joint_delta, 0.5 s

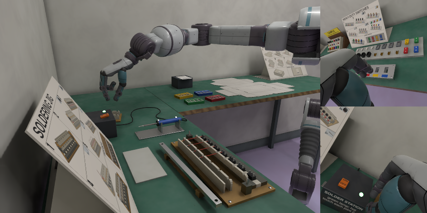R joints 107 100 -79 93 62 -47 47, 608 -855 932, 15 -8 -99, 75 -64 17, 2, tips 22 42 153, 24 74 155, 8 54 93. L joints 122 30 -75 113 58 -97 77, 718 -23 1034, 0 0 -100, -100 0 0, 119, tips 22 14 152, 30 -130 154, 6 -130 154. Torso joints 343. Camera 1232 -228 1174, -80 -50 -32, -52 85 -3

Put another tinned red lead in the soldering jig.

R471440519349433450613501t500500500i500499500m500500500
